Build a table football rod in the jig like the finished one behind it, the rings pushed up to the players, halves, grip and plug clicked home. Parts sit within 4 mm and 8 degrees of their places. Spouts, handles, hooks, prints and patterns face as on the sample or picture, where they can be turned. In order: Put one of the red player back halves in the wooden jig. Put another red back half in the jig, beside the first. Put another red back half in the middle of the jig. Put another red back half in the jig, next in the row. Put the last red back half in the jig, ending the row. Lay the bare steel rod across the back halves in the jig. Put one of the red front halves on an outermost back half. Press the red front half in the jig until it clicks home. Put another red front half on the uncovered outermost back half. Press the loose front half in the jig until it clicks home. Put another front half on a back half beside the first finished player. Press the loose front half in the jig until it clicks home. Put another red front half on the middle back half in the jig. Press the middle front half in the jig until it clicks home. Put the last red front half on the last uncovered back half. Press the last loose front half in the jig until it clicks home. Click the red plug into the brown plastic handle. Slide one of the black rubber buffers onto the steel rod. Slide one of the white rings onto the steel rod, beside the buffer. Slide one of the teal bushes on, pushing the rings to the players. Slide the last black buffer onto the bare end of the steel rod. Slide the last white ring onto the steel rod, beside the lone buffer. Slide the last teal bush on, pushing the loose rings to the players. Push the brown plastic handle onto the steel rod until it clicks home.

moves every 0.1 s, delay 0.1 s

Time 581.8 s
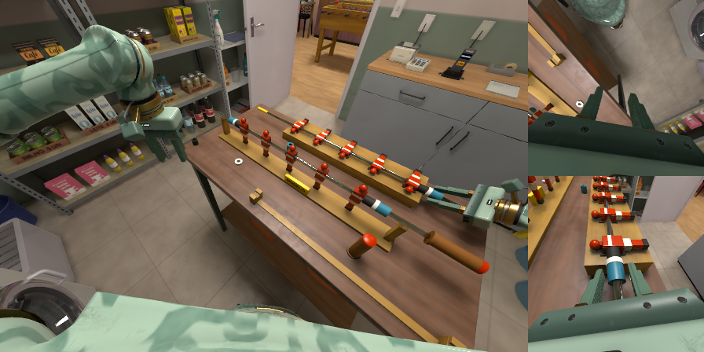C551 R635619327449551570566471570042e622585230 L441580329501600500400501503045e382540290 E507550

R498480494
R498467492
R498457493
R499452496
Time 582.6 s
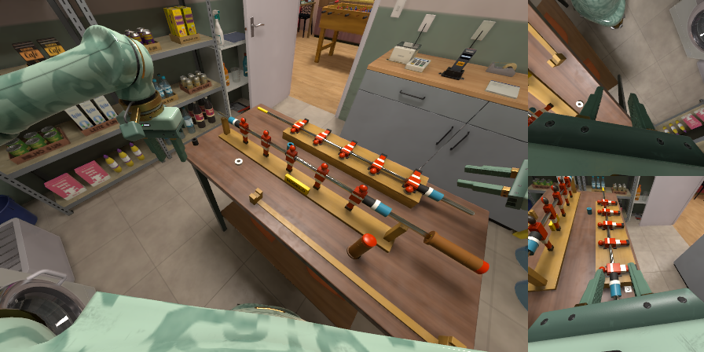C551 R634590324449551569565470570042e630573222 L441580330501600499400501503045e382540290 E507550

R500495499
hold
hold
hold
B500503497
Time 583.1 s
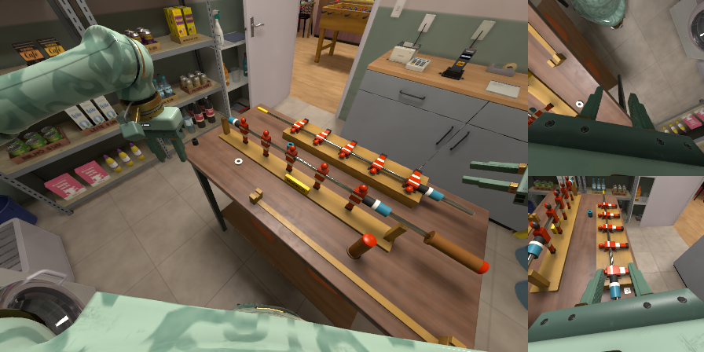C551 R634588324449551569565470570042e630571222 L441580329501600499400501503045e382540290 E507550

B501509492
R499499500 B502515485
B502521479
B503527473
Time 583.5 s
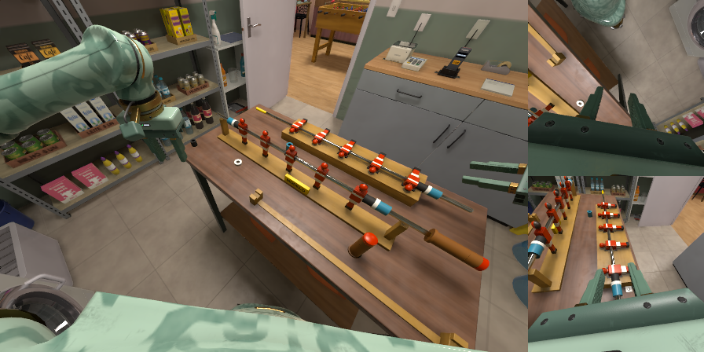C551 R634588324449551569565470570042e630571222 L441580330501600500400501503045e382540291 E507550

B504533467
B505538461
B506544456
B506548451
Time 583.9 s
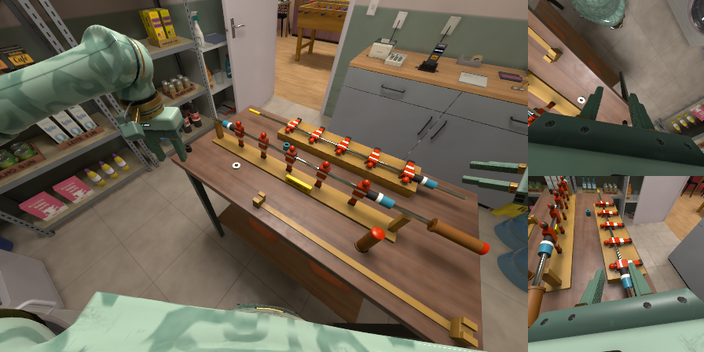C551 R634588324449551569565470570042e630571222 L441580330501600500400501503045e382540291 E507550

B507552447
B508556443
B509560440
B509562437
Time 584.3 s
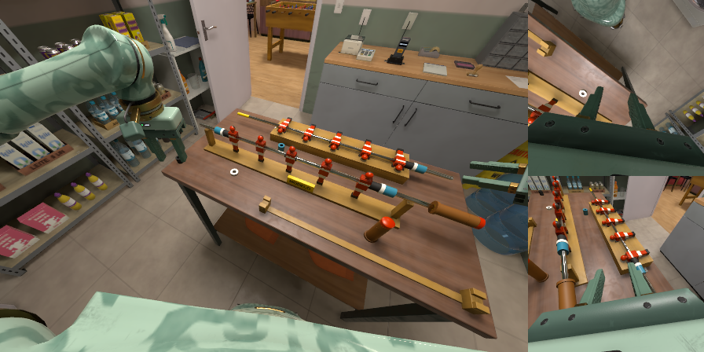C551 R634588324449551569565470570042e630571222 L441580330501600500400501503045e382540291 E507550

B509564435
B509566434
B510566433
B510566433
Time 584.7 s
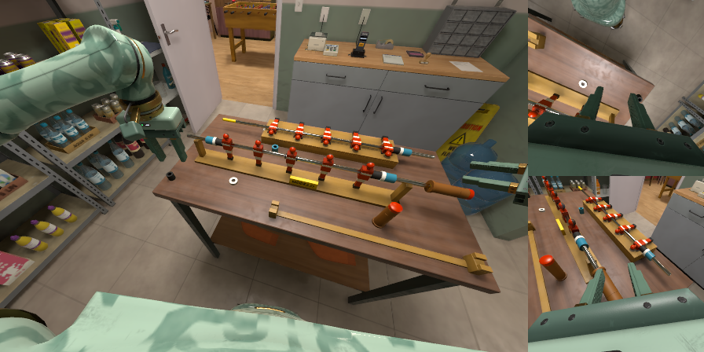C551 R634588324449551569565470570042e630571222 L441580330501600500400501503045e382540291 E507550

B511567432
B510566433
B510566433
B509563436
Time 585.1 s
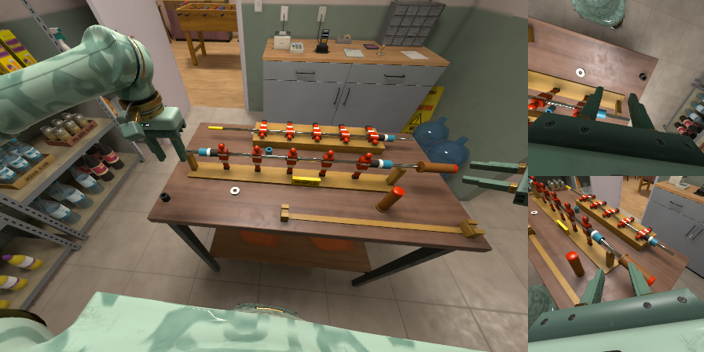C551 R634588324449551569565470570042e630571222 L441580330501600499400501503045e382540291 E507550

B509560440
B508557443
B507553446
B507549450
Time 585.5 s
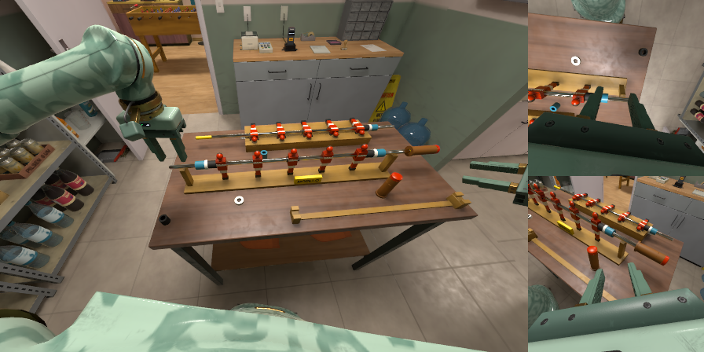C551 R634588324449551569565470570042e630571222 L441580330501600499400501503045e382540290 E507550

B506545454
B505541459
B504535465
B503529471
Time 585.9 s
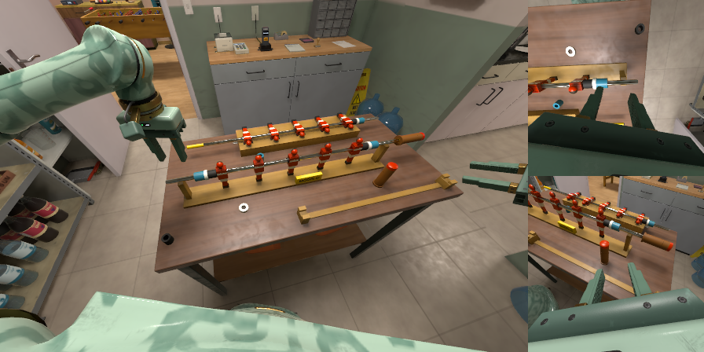C551 R634588324449551569565470570042e631571222 L441580329501600499400501503045e382540290 E507550

B503523476
B502517483
B501511489
hold
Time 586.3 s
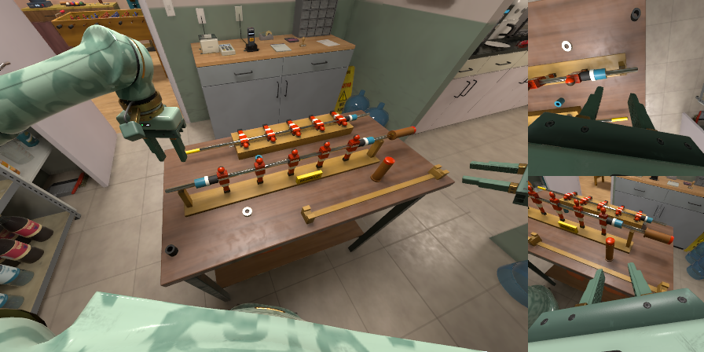C551 R634588324449551569565470570042e631571222 L441580329501600499400501503045e382540290 E507550

hold
hold
hold
hold
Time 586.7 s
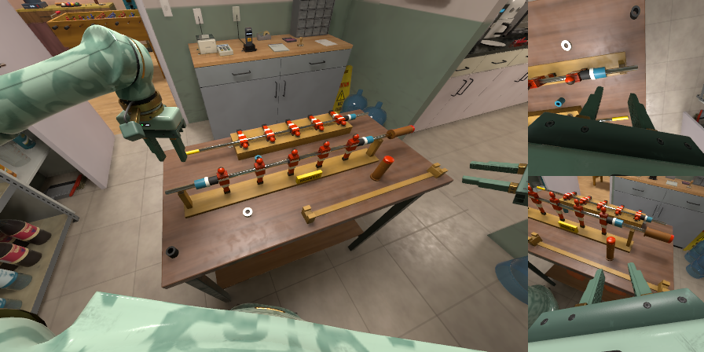C551 R634588324449551569565470570042e630571222 L441580330501600500400501503045e382540291 E507550

R501493502 L498505493498502501500
R504486504 L498510484496504502500
R506480507 L497517475493507504500
R507477510 L495523467490510505500
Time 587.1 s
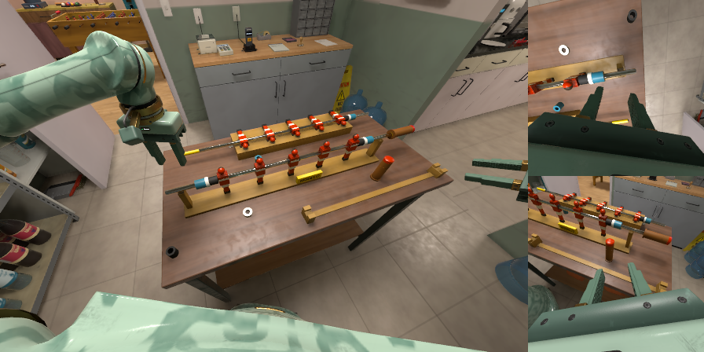C551 R635585325449551569565470570042e631569223 L441583326499600497400499506045e381540290 E507550

R507479510 L494526462488511505500
R505484507 L494527460488511505500
R503491503 L494528459487511505500
L494528459486512504500
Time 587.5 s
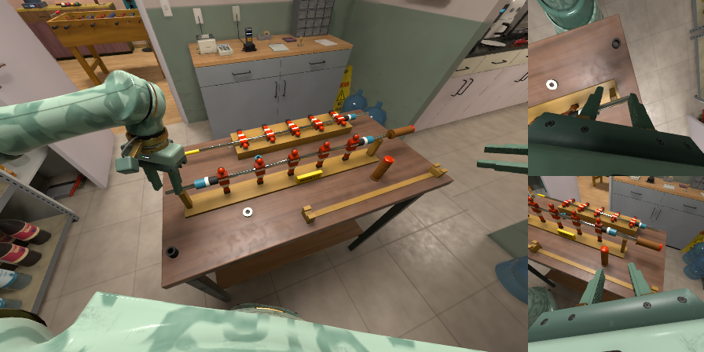C551 R638577329449551569565471570042e633565228 L438594311490598482403494522045e380543288 E507550

L494528461486512503500
L494529462486511503500
L495528468487510503500e504520500
L497527474488509502500
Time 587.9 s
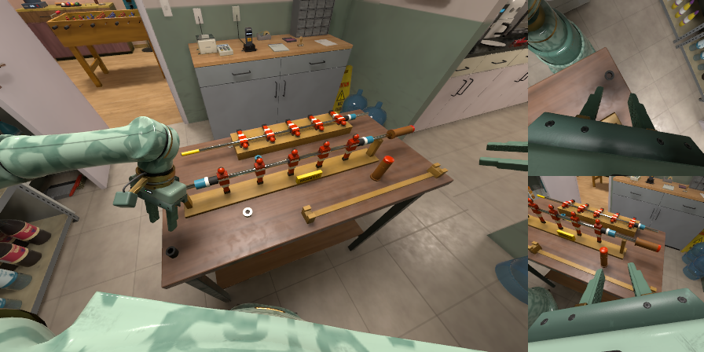C551 R638576329449551569565470570042e633564229 L436606294480591465408495539045e380549287 E507550

L498522483490507501500
L498516491494504501500
L499508497497502501500
hold
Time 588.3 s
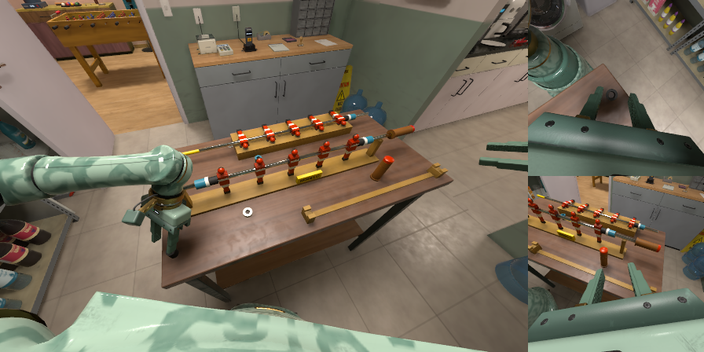C551 R638576329449551569565470570042e633564229 L435616286473585455413499549045e382556288 E507550

L500500500
hold
hold
hold
L501508498
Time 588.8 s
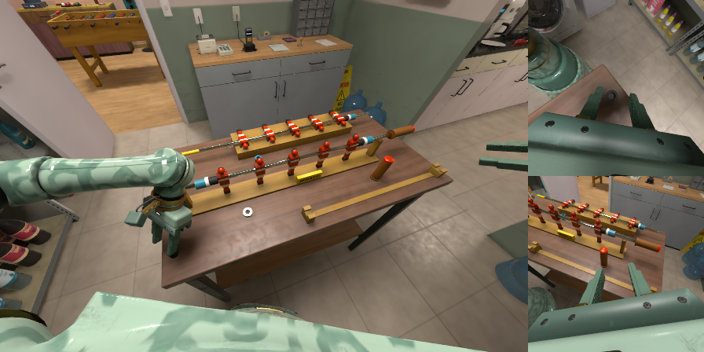C551 R638576329449551569565470570042e633564229 L435617286473585454413499550045e383557288 E507550

L502518497500500499500
L502523497
L501523498
L501517499
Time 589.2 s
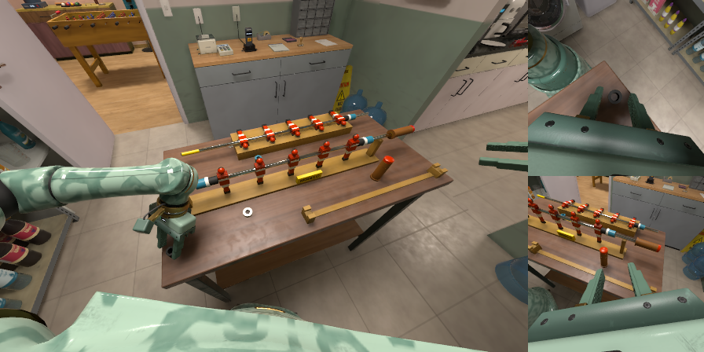C551 R638576329449551569565470570042e633564229 L435624285473585454413500550045e384561287 E507550

L501510500
L500505500
hold
hold
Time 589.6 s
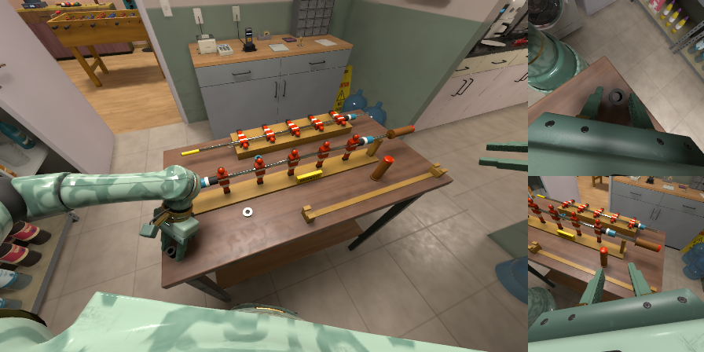C551 R638576329449551569565470570042e633564229 L435629285473585454413500550045e385564287 E507550

L500499500501500500472
hold
hold
hold
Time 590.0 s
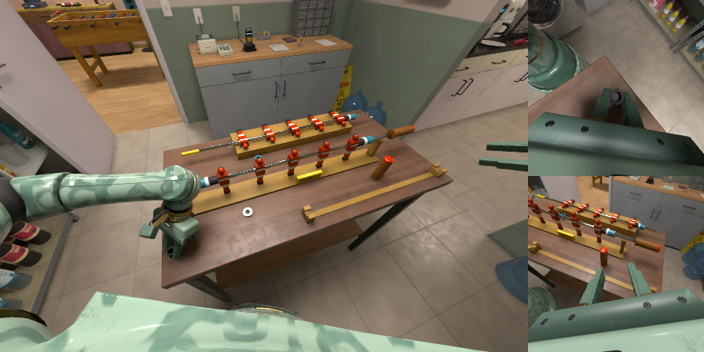C551 R638576329449551569565470570042e633564229 L435629285473585455413499550022e384564287 E507550

hold
hold
L500491500500500499500
L500480500501501497500
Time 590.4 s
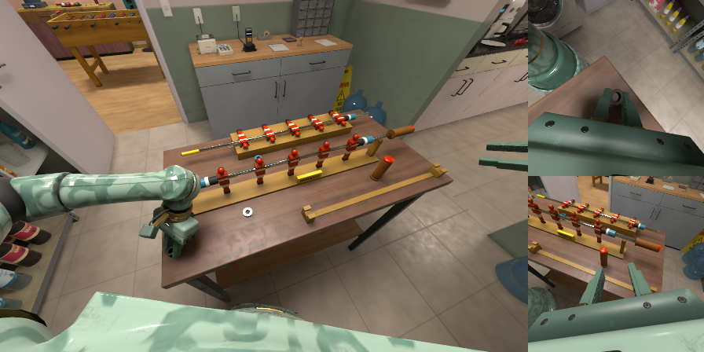C551 R638576329449551569565470570042e633564229 L435628285473585455413500550020e384564287 E507550

L501469501503502493500
L502461501505504488500
L502458502506506485500
L501458505507506484500
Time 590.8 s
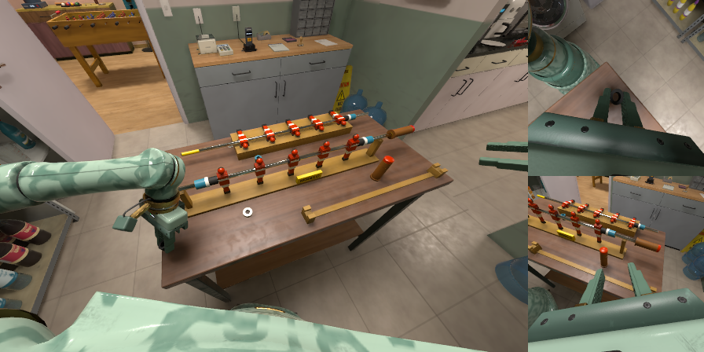C551 R638576329449551569565470570042e633564229 L436614286483590461416508554020e379557284 E507550

L499462510507506485500
L497468516508507485500
L495475523509507485500
L493482529509507485500
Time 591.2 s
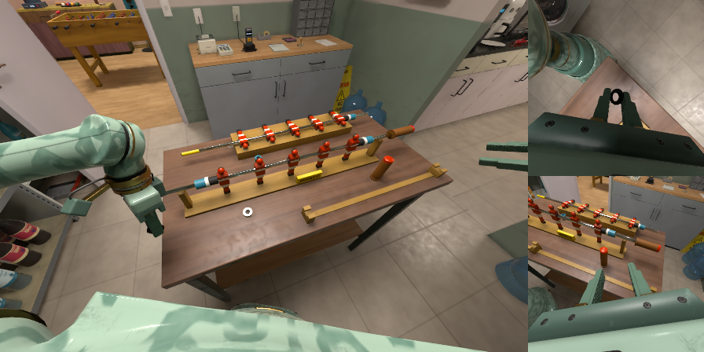C551 R638576329449551569565470570042e633564229 L436599292502596473425519564020e371548275 E507550

L491489536510507486500
L489494542511507486500
L487498545511507486500
L486499547512506487500
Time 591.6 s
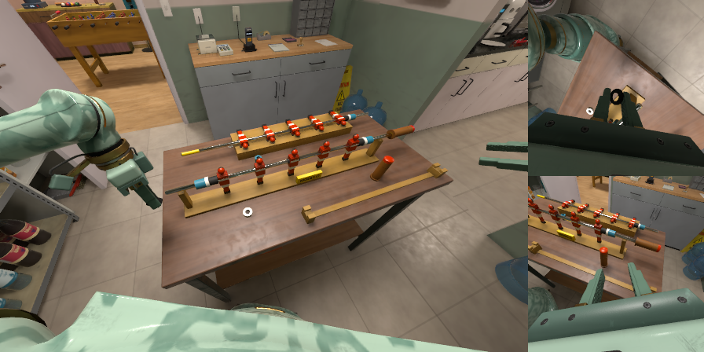C551 R638576329449551569565470570042e633564229 L432594308520597486437524574020e367545268 E507550

L486500548513506487500
L486500548513506488500
L486500548513506488500
L486499548514506488500
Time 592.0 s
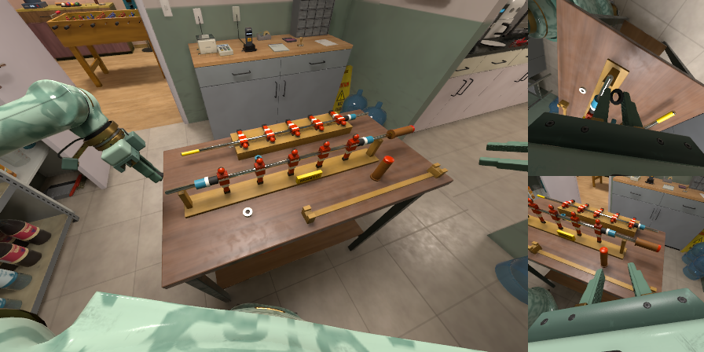C551 R638576329449551569565470570042e633564229 L425594328537593500449520584020e367546267 E507550

L486499548515506489500
L487499547515505489500
L487500547515505489500
L487501545515505490500
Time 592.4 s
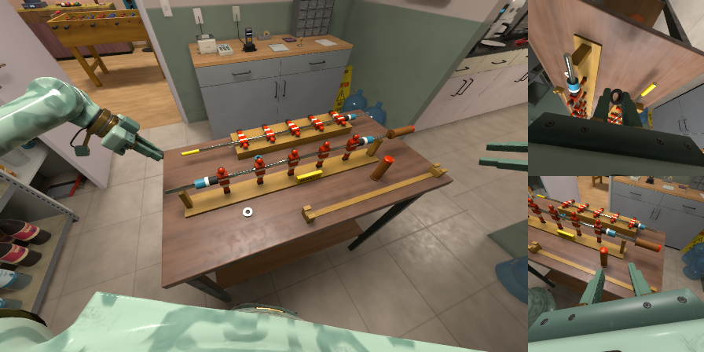C551 R638576329449551569565470570042e633564229 L419593349553583515460510591020e369550271 E507550

L488506541516504491500
L491511535516503491500
L494518527517503491500
L496524521517503491500
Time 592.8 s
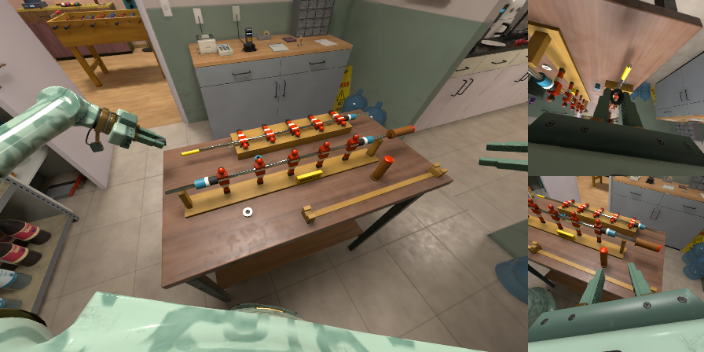C551 R638576329449551569565470570042e633564229 L414596365566570528466493594020e375557277 E507550

L498531514516503492500
L500533509514502493500
L501528504511501495500
L501520501508500496500
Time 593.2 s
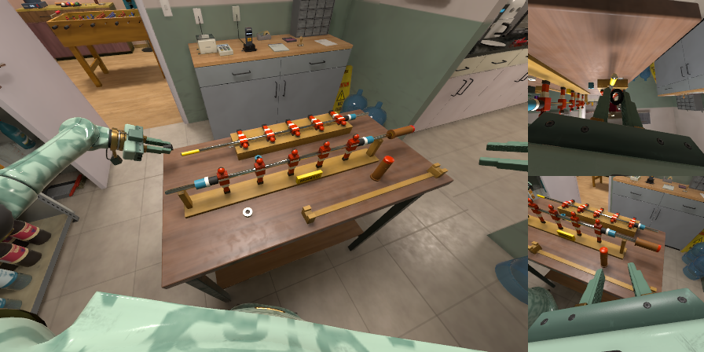C551 R638576329449551569565470570042e633564229 L413609371574554539469476592020e379567278 E507550

L501510499504500498500
L500503499
L500500500
hold
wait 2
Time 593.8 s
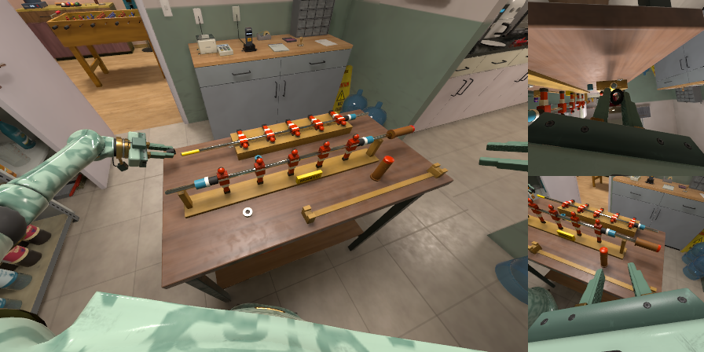C551 R638576329449551569565470570042e633564229 L414613371575551542468472591020e381572278 E507550

hold
L501508500501500500500
L503515501
L506515503501500501500
L509509504501500501500
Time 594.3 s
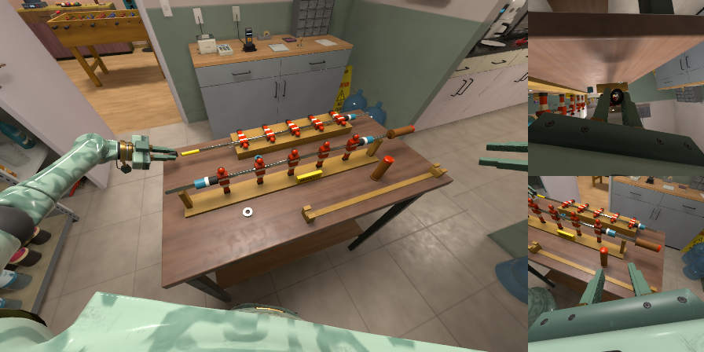C551 R638576329449551569565470570042e633564229 L414617372575550542468471590020e383574278 E507550

L511504503
L510500503
L510499503
L511499503
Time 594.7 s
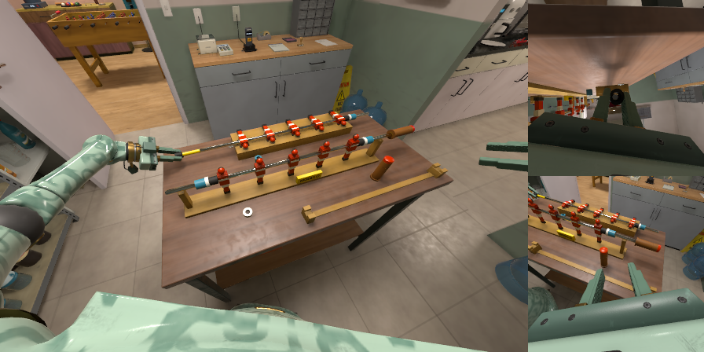C551 R638576329449551569565470570042e633564229 L419618373575551543469470590021e385575279 E507550

L510500503
L510500503
hold
hold
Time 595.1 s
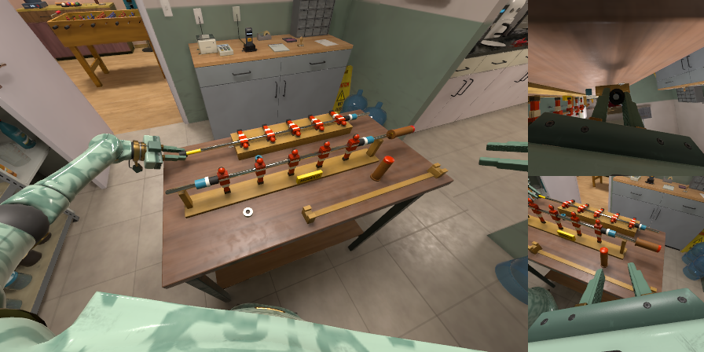C551 R638576329449551569565470570042e633564229 L422619375575551543469470590023e386576280 E507550

hold
hold
L508500502
L515500505
L520499506
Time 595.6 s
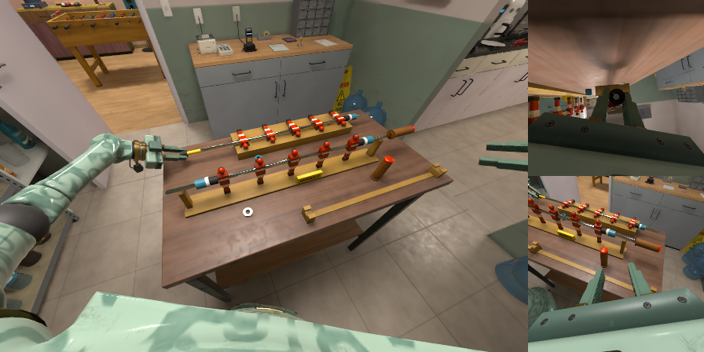C551 R638576329449551569565470570042e633564229 L423619375575551543469470590024e386576281 E507550

L522499507
L521500506
L518499505
L514499504
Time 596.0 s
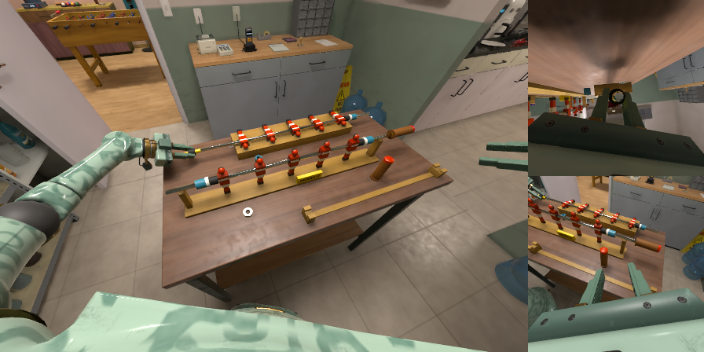C551 R638576329449551569565470570042e633564229 L430619377575551543469470590024e389577283 E507550

L510500503500500500516
L506500502
hold
L500499499
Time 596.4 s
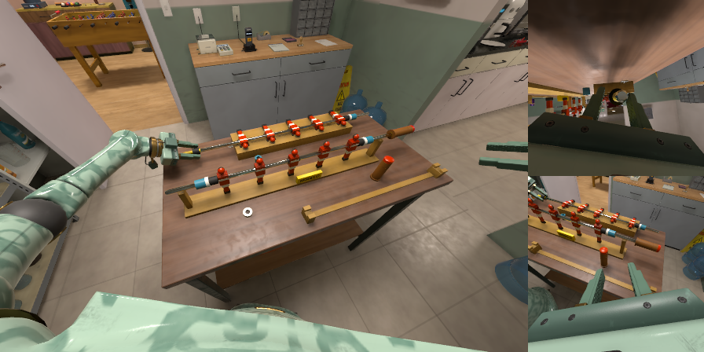C551 R638576329449551569565470570042e633564229 L434619379575551543469470590040e391578284 E507550

hold
hold
L500500500
hold
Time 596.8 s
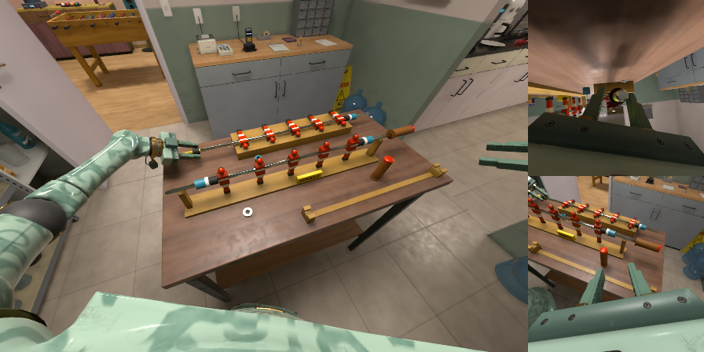C551 R638576329449551569565470570042e633564229 L434618379575551543469470590040e391578284 E507550

hold
L500490496
L499480493
L497468493501500504500e480481492
